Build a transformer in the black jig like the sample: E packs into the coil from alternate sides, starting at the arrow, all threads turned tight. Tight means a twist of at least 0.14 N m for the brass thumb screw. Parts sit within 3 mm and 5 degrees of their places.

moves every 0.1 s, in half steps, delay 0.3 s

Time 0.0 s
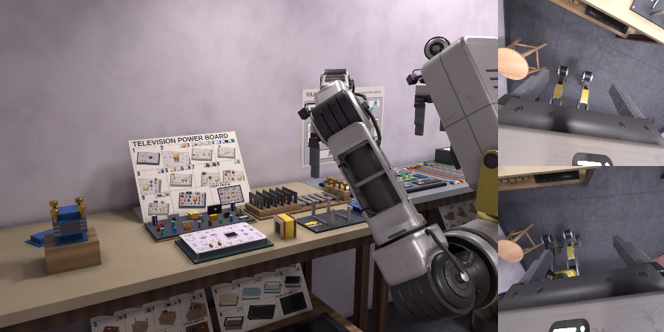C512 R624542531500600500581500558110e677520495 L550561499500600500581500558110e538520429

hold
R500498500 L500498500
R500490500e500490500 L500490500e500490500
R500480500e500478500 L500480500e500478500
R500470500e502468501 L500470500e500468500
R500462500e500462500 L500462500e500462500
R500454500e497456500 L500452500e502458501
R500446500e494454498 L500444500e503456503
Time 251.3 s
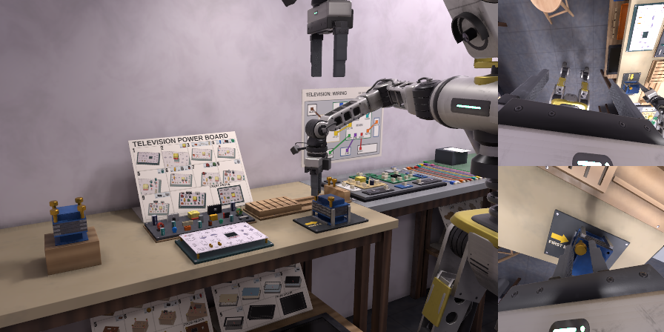C512 R555600586500600500534500594028e619519607 L538502459500600500482500598110e596462418

R500500500500498500500
hold
R500498500500500500482
hold
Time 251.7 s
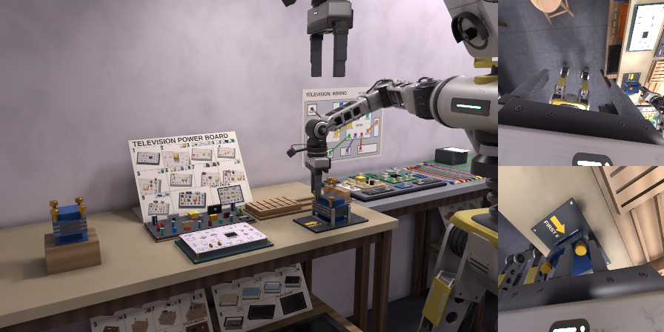C512 R555600586500600500487500599028e619519607 L538502459500600500482500598110e596462418

R500500500
hold
R500500500500516500500
R500500500500558500500
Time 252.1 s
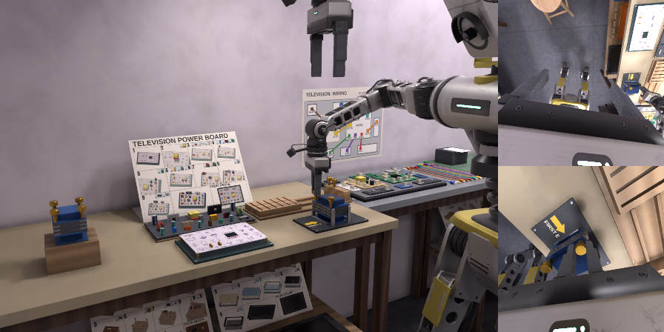C512 R555600586500600500486500599018e619519607 L538502459500600500482500598110e596462418

R500500500500594500500
R500500500500608500500e502504501
R500500500500610500500
R500500500500612500500
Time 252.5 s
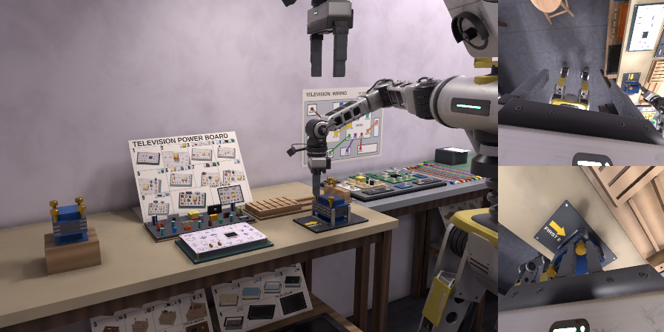C512 R555600586500600500514500599018e619519607 L538502459500600500482500598110e596462418

R500500500500612500500
R500500500500612500500
R500500500500610500500e502506501 Le500498500
R500500500500610500500
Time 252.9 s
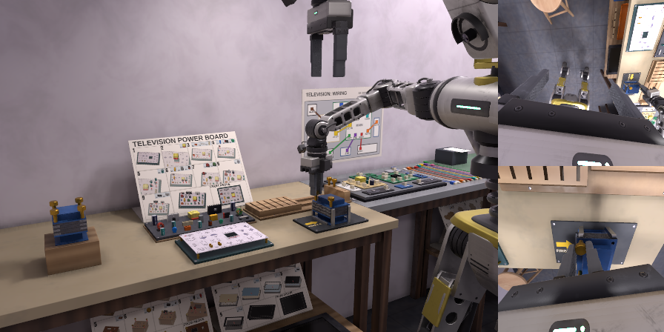C512 R555600585500600500581500559018e619519607 L538502459500600500482500598110e596463419

R500500500500612500500
R502500501500612500500
R502500501500612500500
R502500501500612500500
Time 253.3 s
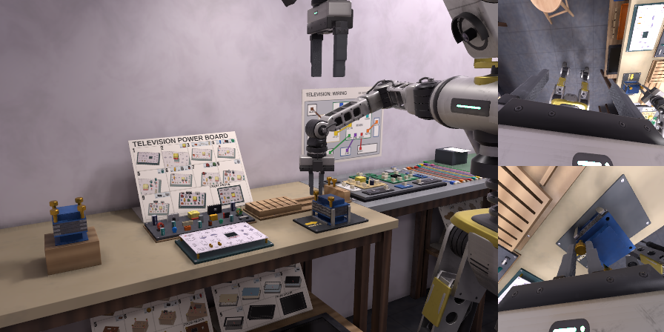C512 R555600585500600500596500472018e619519607 L538502459500600500482500598110e596462419

R502500501500602500500
R500500500500574500500e503506500 Le500498500
R498500499500548500500
R498500499500540500500
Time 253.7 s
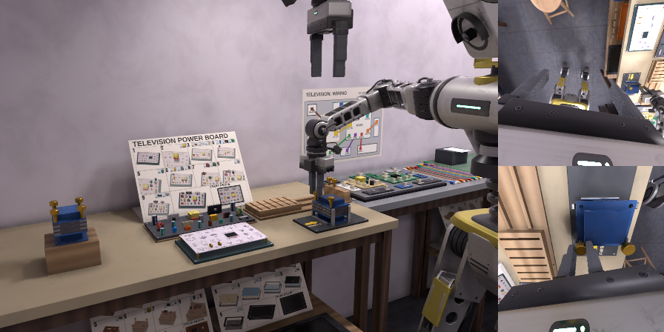C512 R555600586500600500556500417019e619519607 L538502459500600500482500598110e596462419

R500500500500494500500
hold
hold
hold
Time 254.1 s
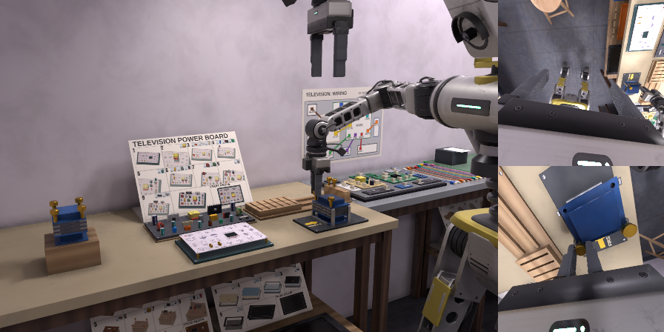C512 R555600586500600500525500403018e619520607 L538502459500600500482500598110e596462419

hold
R500500500500540500500
R500500500500582500500
R500500500500600500500
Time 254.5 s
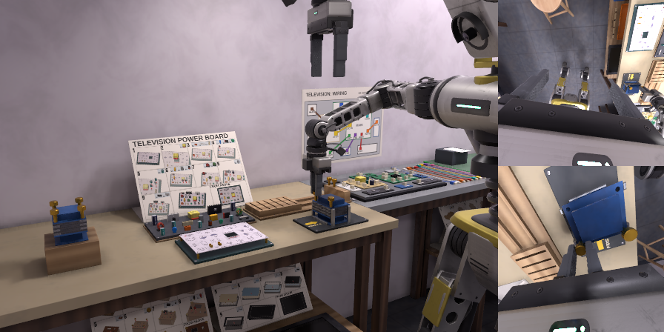C512 R555600586500600500535500406018e619520607 L538502459500600500482500598110e596462419

R500500500500602500500
R500500500500604500500e502504501
R500500500500602500500
R500500500500602500500
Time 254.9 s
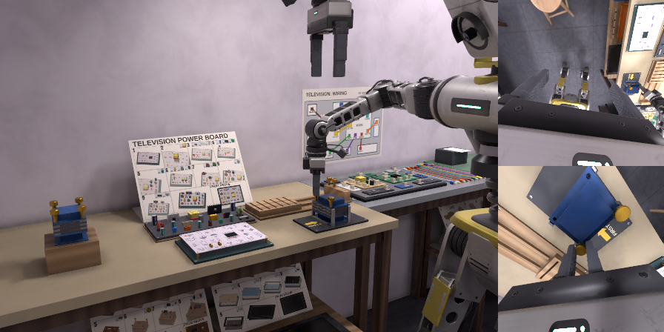C512 R555600586500600500481500402019e619519607 L538502459500600500482500598110e596462419

R500500500500596500500
R502500501500562500500
R502500501500524500500
hold
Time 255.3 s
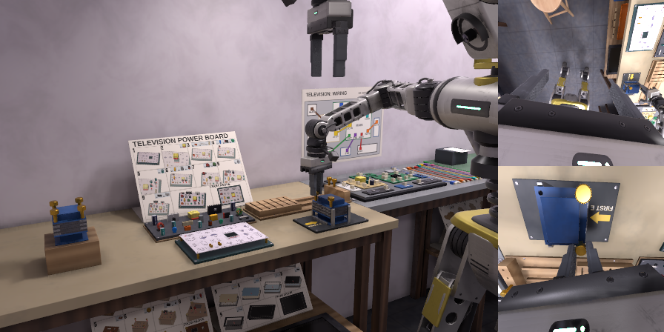C512 R555600586500600500420500440019e619520607 L538502459500600500482500598110e596463419

hold
R502500501501500498518
hold
hold
hold
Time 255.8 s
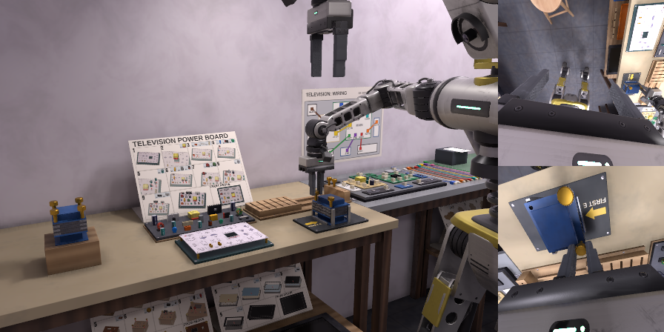C512 R555600585500600500410500456018e619519607 L538502458500600500482500598110e596463419

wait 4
R498502499
hold
hold
hold
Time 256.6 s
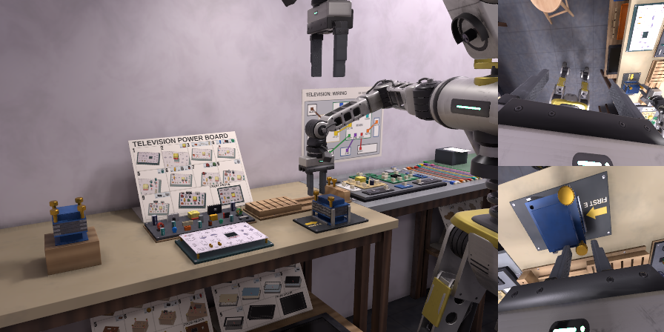C512 R555600586501600500410501456036e619519607 L538502459500600500482500598110e596463419

R500472503500498500500
R504446508500490500500e528502500 Le500498500
R516446531499454502500e544502500
R527464555500416500500e552500499
R534482569500396500500e551496497
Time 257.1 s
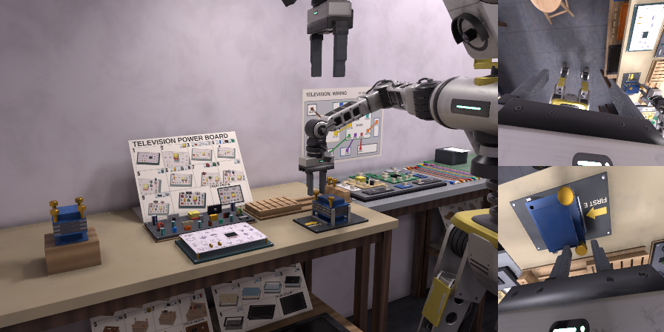C512 R555598586501600500410501455036e619519607 L538502459500600500482500598110e596463419

R535494572500392500500e545496495
R536500573500390500500e541498494
R535502572500390500500
R535502572500390500500
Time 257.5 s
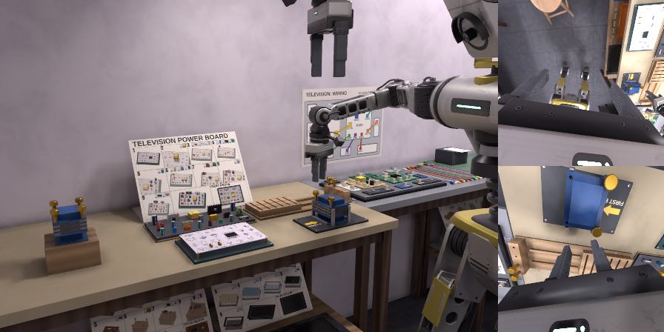C512 R560590596500600500443500418036e629519607 L538502459500600500482500598110e596462419

R535500572500390500500e528498494
R536500570502390501500e525502494
R536500570502390501500e519502495
R535500572501390498500e513500497
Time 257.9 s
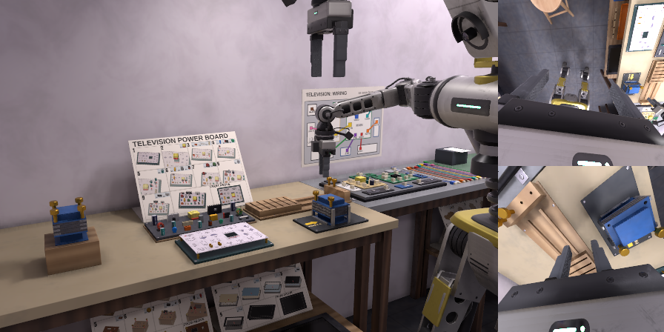C512 R567590611500600500519500402036e637518606 L538502459500600500482500598110e596462419

R535502572501390498500e507502498
R535502572500390500500e507502498
R536504570500390500500e500502500
R533510568500396500500e496504502
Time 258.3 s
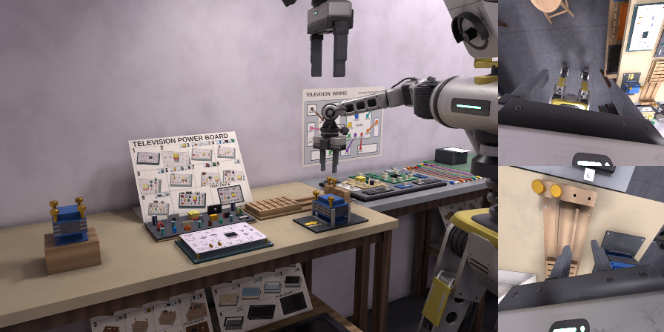C512 R574590626500600500583500445036e641519605 L538502459500600500482500598110e596462419

R529520559501408498500e489508504
R518534538503440500500e487510503 Le499502502
R507542516502472501500e487510503
R500530503e494506501
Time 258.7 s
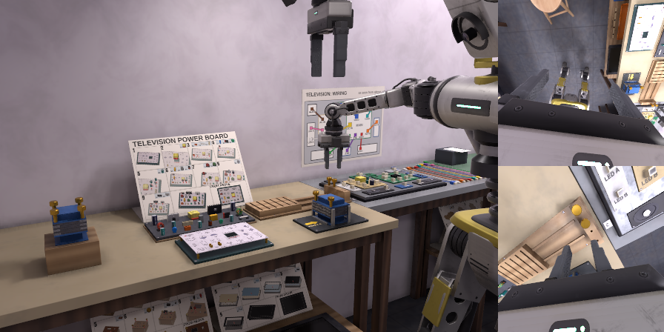C512 R581591642500600499598500519036e641519605 L538502459500600500482500598110e596462419

hold
hold
hold
R500514500
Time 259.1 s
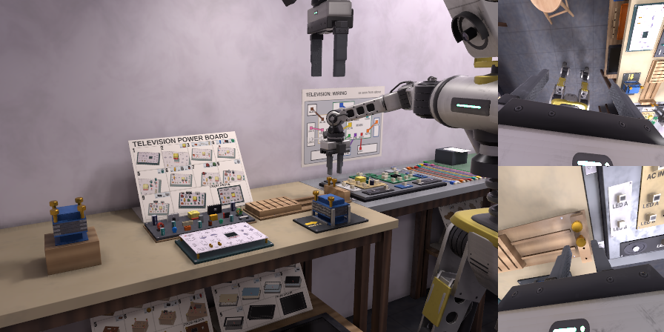C512 R583598647500600500589500546036e639521606 L538502459500600500482500598110e596462419

R500530500
R500536500500500497500
R500532500
R500518500
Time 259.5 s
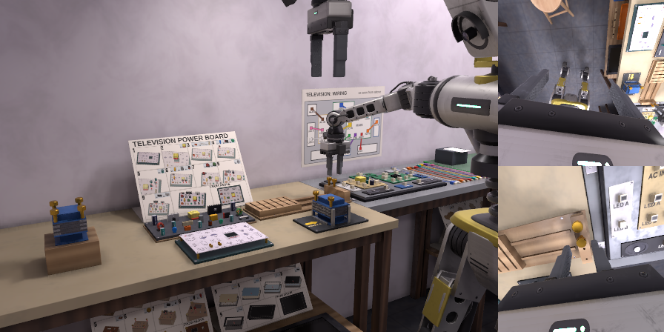C512 R583600647500600500589500546036e638522606 L538502458500600500482500598110e596462418

R500506500
hold
R500500500500500500474
hold
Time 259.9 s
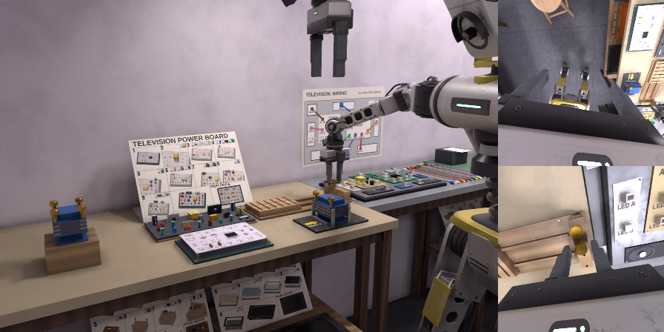C512 R583606647501600500589499546036e636522606 L538502459500600500482500598110e596462418

hold
hold
hold
hold
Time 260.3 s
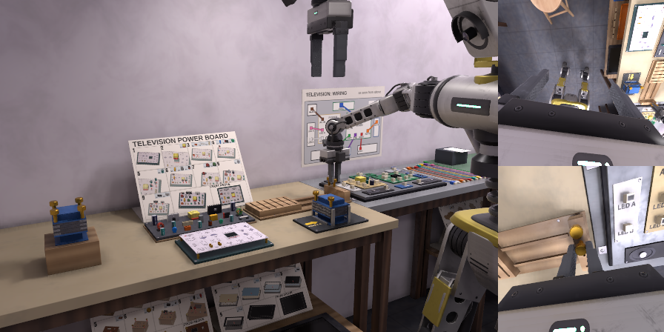C512 R583606647501600500589499546018e636522606 L538502459500600500482500598110e596462418

R500474500
R500446500
R501414498e527488496
R501398493500498500500e531488494
R497414462500480500500
R493444425500458500500
